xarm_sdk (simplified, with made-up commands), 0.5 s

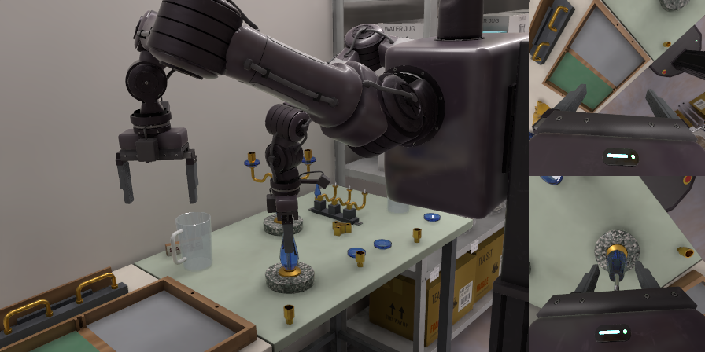R 428 26 107, 0 0 -100, -67 75 -1, 65. L 441 360 317, 0 0 -100, -84 -55 0, 110. Base. Camera -322 910 638, 65 -70 -30, -75 -66 -6
right.set_servo_cartesian([428.3, 26.2, 106.8, -179.7, -0.1, -138.3])
right.set_gripper_position(503)
left.set_servo_cartesian([440.7, 359.9, 317.3, 179.9, 0.0, -56.8])
left.set_gripper_position(850)
base.move(0.0, 0.0, 0.0)

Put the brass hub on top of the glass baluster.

right.set_servo_cartesian([428.8, 21.7, 172.9, -179.7, 0.0, -137.3])
left.set_servo_cartesian([440.6, 359.8, 317.3, 179.9, 0.1, -56.8])
